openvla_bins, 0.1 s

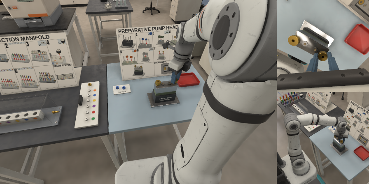R 180 -62 641, 1 67 74, 68 -55 48, 25. Camera 1423, 0 -67 -74

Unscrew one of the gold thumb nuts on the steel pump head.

128 128 128 127 97 94 47
